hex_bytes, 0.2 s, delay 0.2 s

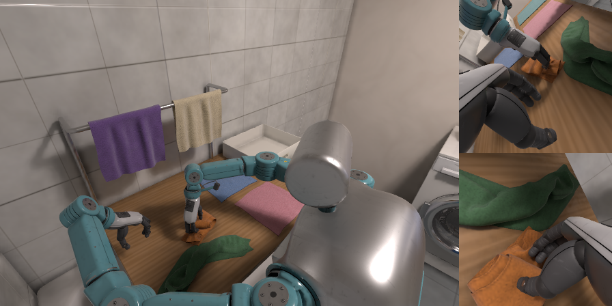R -137 717 645, 12 94 31, -33 33 -88, 36, tips 15 21 124, 21 72 125, 4 72 125. L -315 630 501, 1 100 0, -66 1 -75, 50, tips 15 -14 124, 21 -79 126, 4 -79 125. Base. Camera 762, -1 51 86, 100 1 0

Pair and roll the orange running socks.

8008008007FA7FD805A1F80080080080080080080080080080080080080080080079A800800800800800800800800800800800800
